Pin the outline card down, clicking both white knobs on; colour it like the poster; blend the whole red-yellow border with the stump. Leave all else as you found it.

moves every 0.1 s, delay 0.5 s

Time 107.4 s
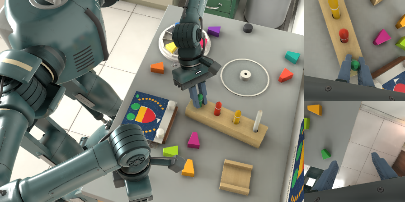C554 R492716348505600501521500402072e421683325 L535745426522590462413500450014e538686520

hold
hold
L500494500
L500486500
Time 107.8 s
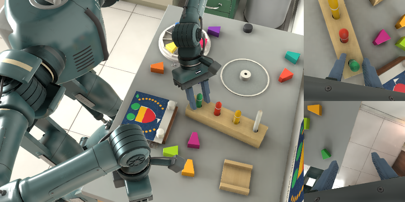C554 R492716348505600501521500402072e421683325 L534745426522590461413500450035e538686520

L502475499e498485501
L505467497501499500500e497479497
L517466491501496500500
L529472484500494500500
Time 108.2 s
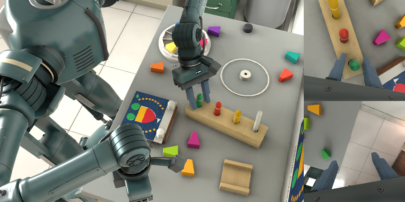C554 R492716348505600501521500402072e421683325 L534744426522590461413499450035e538686520

L540481478500492500500
L545487475500491500500
L547489474500491499500e500496471
L547490475500491499500
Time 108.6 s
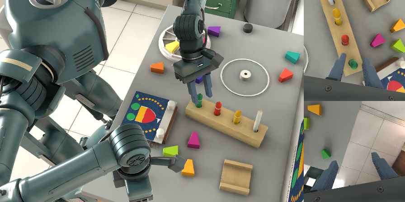C554 R492716348505600501521500402072e421683325 L536733425522590462414500449035e537679519

L544491477500492499500
L539493479500492500500
L528495485500494499500
L518496490500496499500
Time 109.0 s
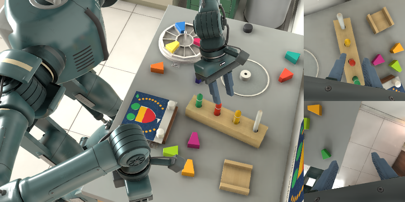C554 R492716348505600501521500402072e421683325 L550726417525590465419500441035e538678512

L509498496
hold
hold
hold
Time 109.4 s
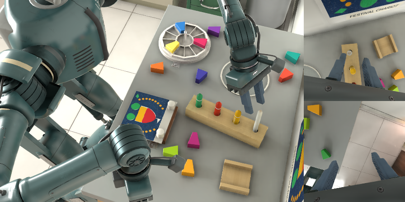C554 R492716348505600501521500402072e421683325 L570722407529590469428500431035e536677496

L502506499
L505514498
L506524498
L505532498e502513497
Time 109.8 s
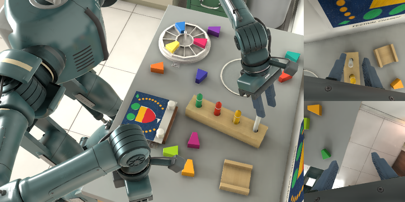C554 R492716348505600501522500402072e421683325 L573721405531590470429500429035e536678494

L503536499e502514499
L501534499e502516499
L499526500e501513502
L499519500e501509500
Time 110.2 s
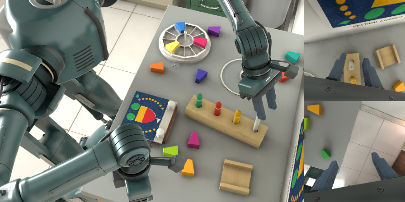C554 R492716348505600501521500402072e421683325 L575726404531590470430500429035e537680493

L500509500e500504501
Le500501500
L500500500
L500500500500500500465
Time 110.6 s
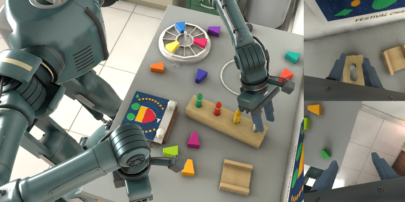C554 R492716348505600501521500402072e421683325 L575740404531590470429500429035e537686493

hold
hold
hold
hold
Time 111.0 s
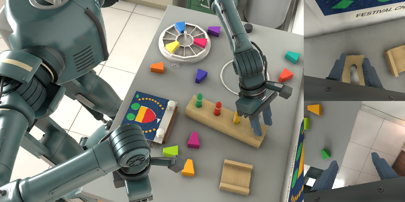C554 R492716348505600501521500402072e421683325 L575742404531590469430500429035e537687493

hold
hold
hold
hold
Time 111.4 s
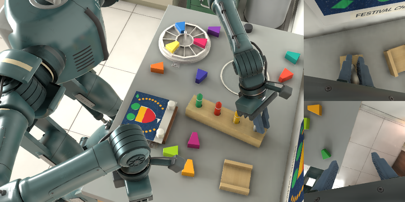C554 R492716348505600501521500402072e421683325 L575743404531590469429500429011e537688493

hold
hold
L500494500
L500485500
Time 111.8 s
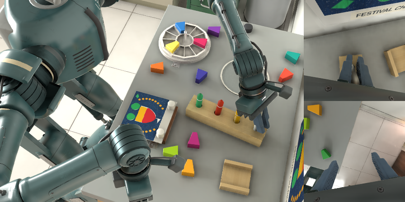C554 R492716348505600501521500402072e421683325 L575743404531590469430500429011e537688493

L500472500
L500462500
L500453500500502500500e496476500
L499450500500504501500
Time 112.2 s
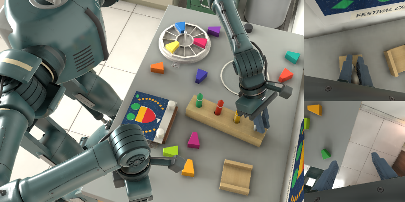C554 R492716348505600501521500402072e421683325 L575742404531590470430500429011e537687493

L494447501501505501500
L486450503501507501500
L470464507501510501500
L457481511502513501500e500487521
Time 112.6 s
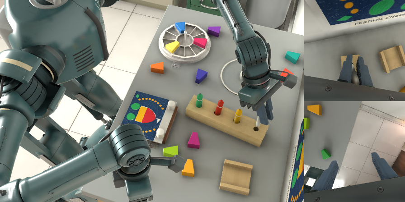C554 R492716348505600501521500402072e421683325 L575727404531590469429500430011e536680493

L448493513502514502500e501491524
L444499514502514502500e501494523
L442502515502514502500e501497521
L442502515502513502500e500497517
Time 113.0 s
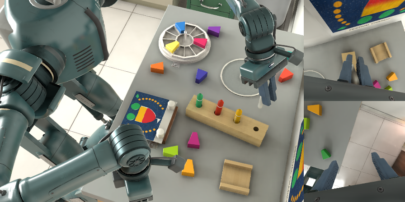C554 R492716348505600501521500402072e421683325 L569707406526591467422500438011e535672495

L442505515503514502500e500498513
L443511515503514501500e500500510
L446518514502514501500e501504507
L448526514502514502500e502507504
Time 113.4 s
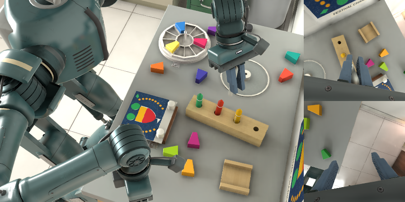C554 R492716348505600501522500402072e421683325 L547706411518592465411500455011e535669505

L451533513503513502500
L455536512503513501500
L460535511502512501500
L464532510501511501500
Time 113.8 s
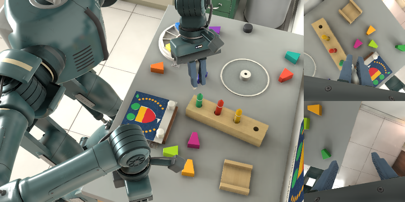C554 R492716348505600501521500402072e421683325 L523709418511593465404501473011e535669509

L474524507501508500500
L483515504501505500500
L493507502
hold
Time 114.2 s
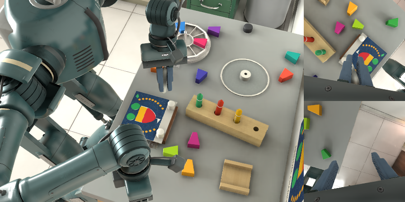C554 R492716348505600501521500402072e421683325 L504723423503594467400500491011e537673508

L500500500
hold
L500500499500501500500
L500505497501501500500
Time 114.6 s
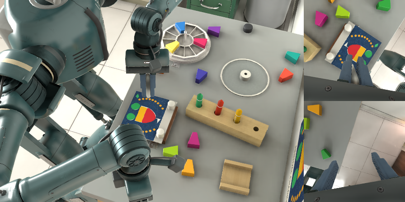C554 R492716348505600501521500402072e421683325 L496731425501595468400500499011e537676506

L500511495502500500500
L500518493504500500500
L500521492504500500500
L500518494e500506489
L499513497e500503495
L500507499500500500500
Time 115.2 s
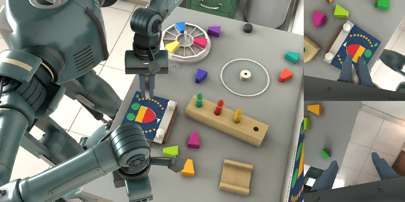C554 R492716348505600501521500402072e421683325 L496732424500595469400500500011e537677504

hold
hold
L500503501
L500502501
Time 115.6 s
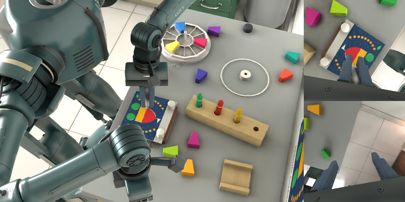C554 R492716348505600501521500402072e421683325 L496740422500596473400500500011e537680499

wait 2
L504502499
L506502498
L499502500
L491502502
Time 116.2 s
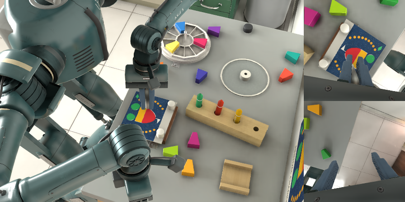C554 R492716348505600501521500402072e421683325 L496740421500596473400500500011e537680499

L496502499
L505502495
L501502496
L492502499
L496502498
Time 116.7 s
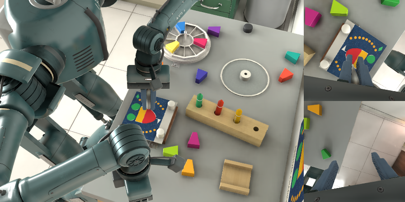C554 R492716348505600501521500402072e421683325 L497740421500596473400500500011e537680498

L506502495
L502502496
L493502499
L496502498
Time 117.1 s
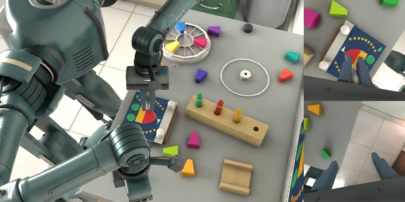C554 R492716348505600501521500402072e421683325 L496740420500597474400500500011e537680497

L505502495
L501502496
L492502499e499497496
L496502497e499497497
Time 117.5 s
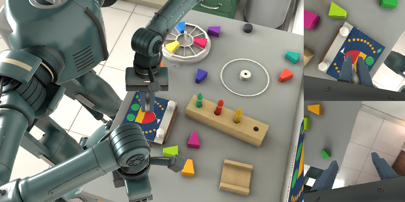C554 R492716348505600501522500402072e421683325 L496740419500597474400500500011e537680496

L506502495
L502502496
L493502499
L496502498
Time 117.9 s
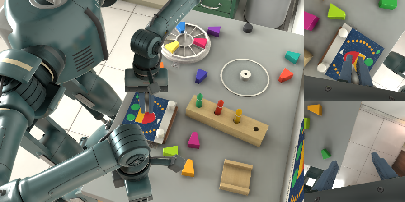C554 R492716348505600501522500402072e421683325 L495740418500597474400500500011e537680494

L505502495
L501502496
L492502499
L496502497
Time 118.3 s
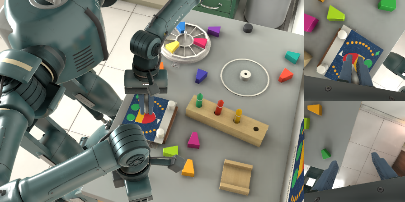C554 R492716348505600501521500402072e421683325 L495740417500597474400500500011e536679493

L506502495
L502502496
L493502499
L496502497
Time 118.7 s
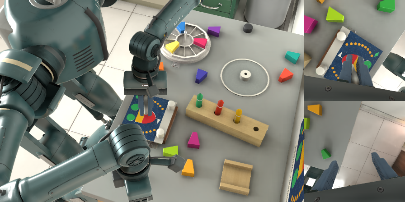C554 R492716348505600501521500402072e421683325 L495740416500597474400500500011e536680492

L505502495
L501502496
L492502499
L496502497
